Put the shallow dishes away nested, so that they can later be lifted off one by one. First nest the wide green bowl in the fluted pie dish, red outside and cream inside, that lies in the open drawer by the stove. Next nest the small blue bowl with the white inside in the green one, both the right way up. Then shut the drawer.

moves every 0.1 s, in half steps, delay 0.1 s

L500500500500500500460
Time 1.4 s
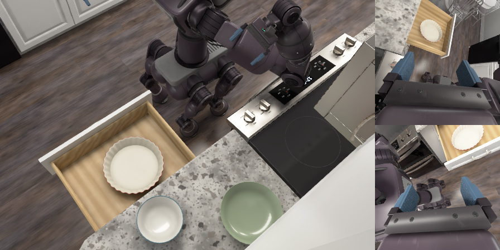C563 R434725492552565444416526452094e366761553 L556718429431559458433469568094e622771449

L498506489499500498460e504500510
L496514474500500496460e510498524
L492526453496500490500e508502521
L488536432493500485460e498504501
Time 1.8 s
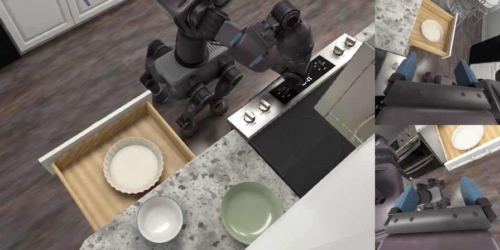C563 R434725492552564444416526452094e366761553 L555721424433561458432472568070e623771452

L484546413493502481464
L483550405491502478500
L485552404489500474500
L484552402489500471500
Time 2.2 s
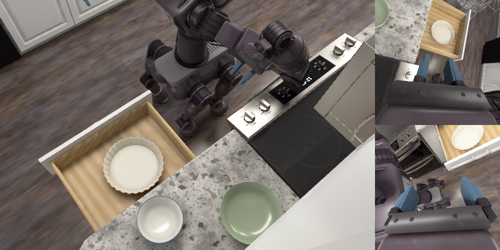C563 R434725492552564444416526452094e366761553 L552729407441567455430485570034e622772449

L484552402488500470500
L484552399488502470500
L485550401487502468500
L485550401487500468500
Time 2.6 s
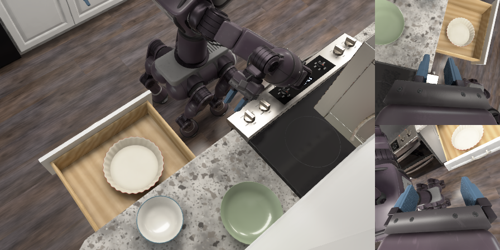C563 R434725492552564444416526452094e366761553 L549740387455575451430505571034e620769444

L485552401487500468500
L487554400487502468500
L491556402486502471500
L492558404486500471500
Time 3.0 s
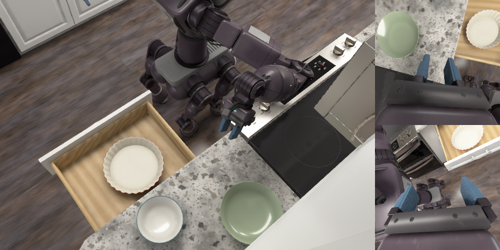C563 R434725492552565444416526452094e366761553 L546753364475579444435530570034e617760436

L496562406488500472500
L498564409489500474500e483466468
L506568419491500478500
L510568433493502481500
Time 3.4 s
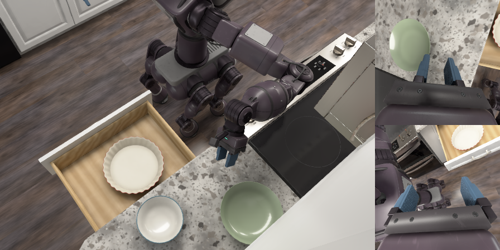C563 R434725492552564444416526452094e366761553 L546767345489578438443546568034e614754429

L514560451494502487500
L514544470496500493500
L509522485
L504508495
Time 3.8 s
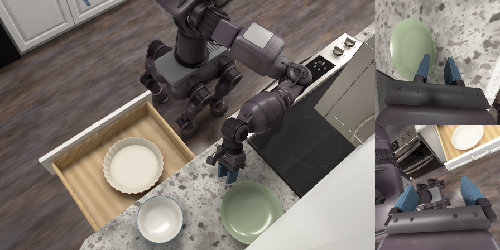C563 R434725492552564444416526452094e366761553 L548776338494577436446551567034e612754428

hold
hold
hold
R501498502 L500502500
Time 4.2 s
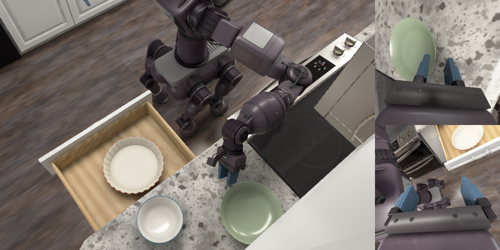C563 R434725492552564444416526452094e366761553 L548777338494577436446552567034e612754428

R503492501e500484512
R504484502498500501500e502472522 Le502486499
R505476504e506464529 L500500500e503478498
R502474503e512462530 Le503474498
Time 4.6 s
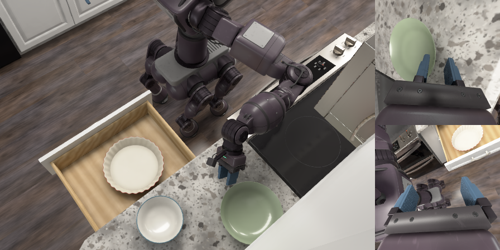C563 R435722492552564444416525451094e366756557 L548777338494576436446552567034e613752428

R500470500500500500500e516458533 Le503472498
R500466500e519454535 L498504501e503468498
R501462502e522450536 Le503464498
R501458502e522448536 Le502462496
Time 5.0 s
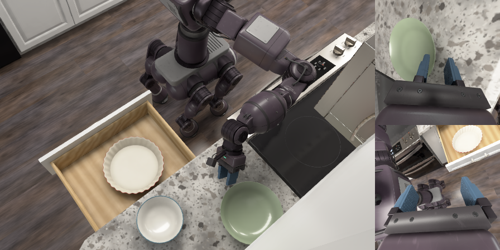C563 R435714493552564444416525451094e370746564 L548777338494576436446552567034e614745427

R500458500e523448533 L500502500502500499500e502462496
R499458498e525446532 L500502500e502462496
R499458498e525446532 Le501464497
R498458501e524446530 Le501466497
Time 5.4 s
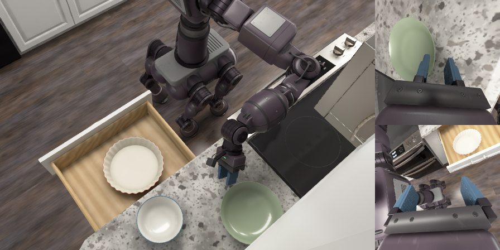C563 R435705492552564444416525451094e375735570 L548777338494577436446552567034e614737426

R497460499e521448527 Le500472500
R496462498e519450523 L500498500e500478500
R498464497e518452522 Le498484501
R499468498e517458520 Le499488503
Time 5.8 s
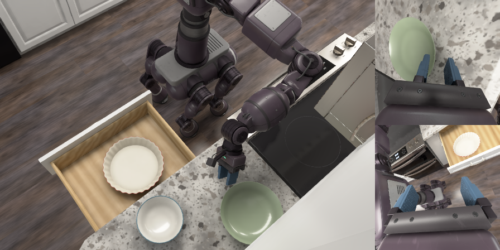C563 R434697492552564444416525451094e379724575 L548777338494577436446551567034e614733426

R497472499502500499500e512462516 Le499492503
R497480499e508470514 L498500501e499496503
R496484498e506476510 L498498501e499498503
R499488498e505480508 L500494500498500501500e499496503
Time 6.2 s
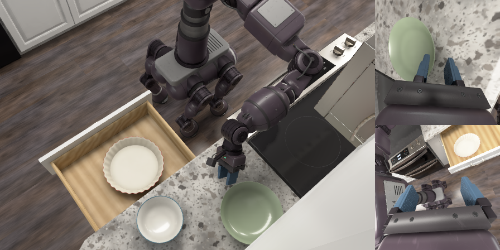C563 R434692492552565444416526452094e381718578 L548777338494577436446552567034e613731427

R500494500e503488508
Re500494504 L500500500
hold
hold
